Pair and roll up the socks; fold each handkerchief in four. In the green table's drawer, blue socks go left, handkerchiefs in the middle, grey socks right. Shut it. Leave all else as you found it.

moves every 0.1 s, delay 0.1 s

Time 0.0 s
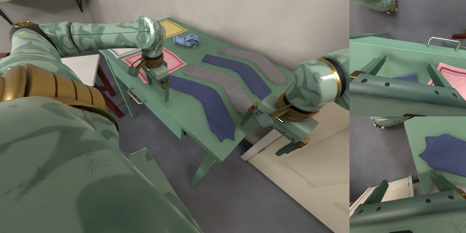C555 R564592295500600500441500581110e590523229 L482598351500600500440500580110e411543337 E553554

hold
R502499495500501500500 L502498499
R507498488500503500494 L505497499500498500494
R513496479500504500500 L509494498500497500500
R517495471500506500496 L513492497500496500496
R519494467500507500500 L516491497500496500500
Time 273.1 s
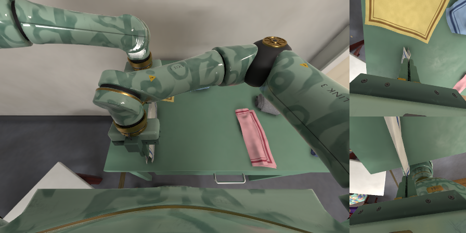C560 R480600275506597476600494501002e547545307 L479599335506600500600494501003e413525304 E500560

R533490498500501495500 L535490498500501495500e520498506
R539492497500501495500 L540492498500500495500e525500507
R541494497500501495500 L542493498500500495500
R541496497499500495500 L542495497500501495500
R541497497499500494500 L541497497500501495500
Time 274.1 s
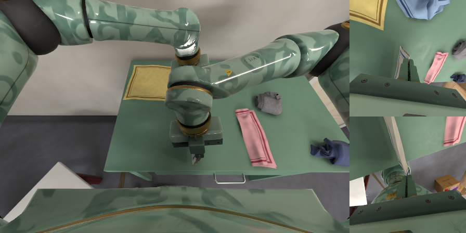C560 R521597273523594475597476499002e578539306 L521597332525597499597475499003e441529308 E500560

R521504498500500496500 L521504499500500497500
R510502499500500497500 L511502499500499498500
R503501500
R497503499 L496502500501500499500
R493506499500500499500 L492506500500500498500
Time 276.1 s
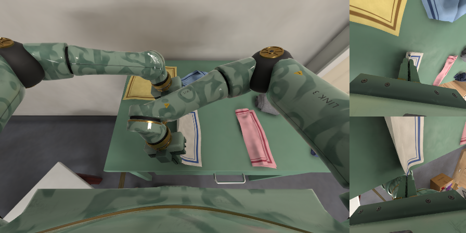C560 R501619273538589475592461500002e547552306 L501619332539592500592461499003e417547304 E500560

R484514500 L484514499500500498500
R484514500500500499500 L484514500
R485514499500500499500 L485514500500500499500e488506494
R488511499500500499500 L487511500500500499500
R491508500500500499500 L491507499
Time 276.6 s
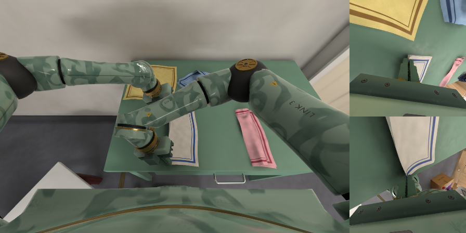C560 R493627273541588475591458500002e538556302 L493627333542591499591458499003e410551301 E500560

R495504500 L496504499500500499500
hold
hold
hold
L500499500
hold
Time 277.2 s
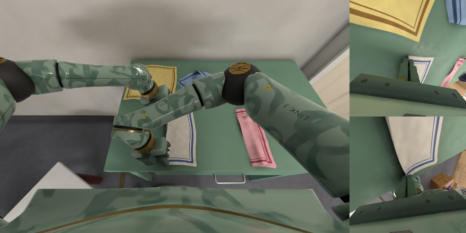C560 R491628273541588475591458499002e536557302 L492628332542591499591458499003e409552301 E500560

R500500499500500500510 L500499500500500500506
R500499499500500500506
R499499500500500500506 L499499500500500500507
R499498500 L499498499
L499498499
hold
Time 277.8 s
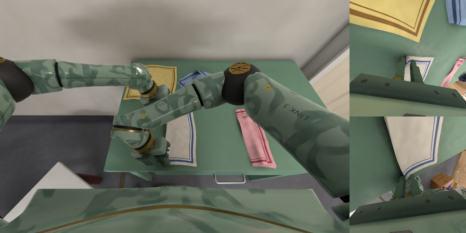C560 R491628273541588475591458499014e536556302 L492627332542591499591458499014e409552301 E500560

hold
R493499499 L494499500500500501500
R487498499501500502500 L488498499500500502500
R485497500501500504500 L485497499500500503500
R487493501501500506505 L487493501500500505504
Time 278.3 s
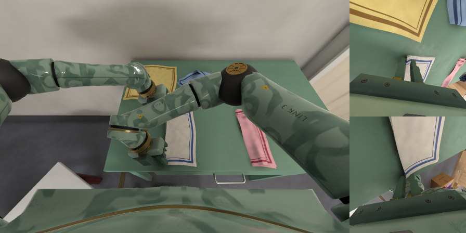C560 R488627273539589476591459499014e534556301 L488627332541591499591459499014e406551300 E500560

R493482506502499509500 L490482507499500509500
R499472510504499512503e524488511 L494471512497501513504
R502467514504499514500 L497467516496501515500
R503468517504499513500 L498468517496500514500
R506475517503499509500 L498476517496493509500
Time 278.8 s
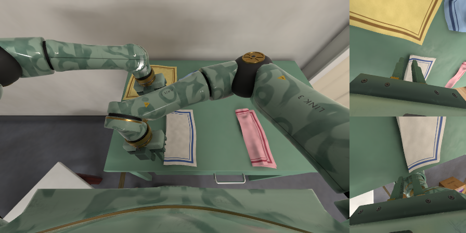C560 R485615278521596481598479499022e545549306 L484614338522597496598478500022e414538305 E500560

R510482517502498505500 L499484515495486504500e514485504
R515485518502498503500 L499488515495483502500
R519486518503498503503 L500489515495483502503
R522486519503498503500 L500490514495482501500
R524487521502498503500 L500491514495482501500
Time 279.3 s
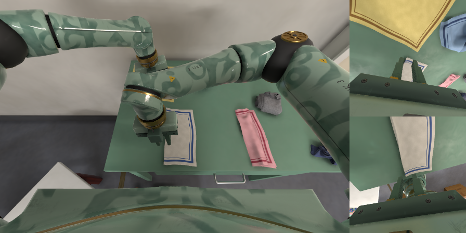C560 R493605288512598487599488502025e559542308 L483606346517598491595486527025e421533306 E500560

R525489522502498503500 L499492514495482502500
R526490522502498503500 L501493513496482502500
R527491522503498503500 L500494513496482502500
R527492523503498503503 L500495513495483502503
R525493525503498503500 L500495512495483501500
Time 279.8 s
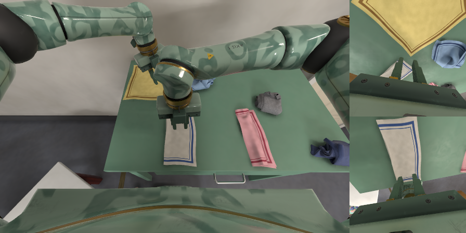C560 R507600300506600492600495505026e578537306 L483602354518598489581492559025e427532308 E500560

R524495526502498503500 L501496511495482501500
R521496526502498503500 L501497510495482502500
R519497527503498503500 L501499509496482501500e509508502
R516499528503498502500 L502499509497483499500e501512499
R514500529503498500500 L502499509499482497500e496510500
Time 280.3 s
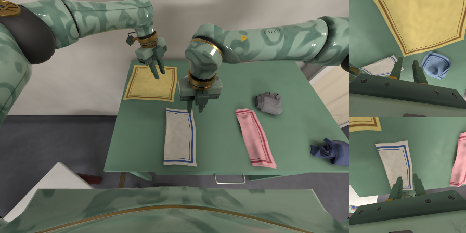C560 R518598315500600497600500509028e590534302 L484601360521597486557499582028e432536308 E500560

R513499530503498500500 L503500509500482496500
R514499531504498500500 L505499509500482496500
R514499533504498500500 L506500508499482496500
R513499534504498500500 L507500508500483495503
R512500534503498501500 L507500508500483495500
